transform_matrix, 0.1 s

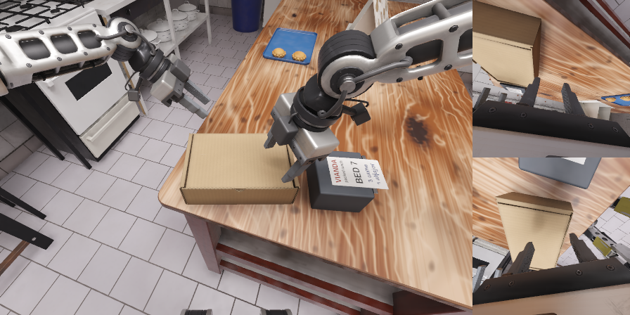R 381 -84 132, 8 22 -97, -92 -36 -16, 70. L 553 81 125, 0 -66 -75, 100 0 1, 44. Base. Head 0 52. Camera 115 0 472, 62 0 -78, 0 -100 0
right matrix: 0.386 -0.919 0.079 0.381 -0.906 -0.361 0.222 -0.084 -0.175 -0.157 -0.972 0.132; gripper: 0.070
left matrix: 0.006 1.000 0.004 0.553 0.752 -0.002 -0.660 0.081 -0.660 0.007 -0.752 0.125; gripper: 0.044
base: 0.000 0.000 0.000
head: 0.000 0.901

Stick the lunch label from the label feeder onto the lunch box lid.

right matrix: 0.561 -0.824 0.078 0.383 -0.795 -0.510 0.328 -0.118 -0.231 -0.247 -0.941 0.136
left matrix: 0.004 1.000 0.000 0.506 0.851 -0.003 -0.524 0.102 -0.524 0.002 -0.851 0.134; gripper: 0.025
head: -0.001 0.899
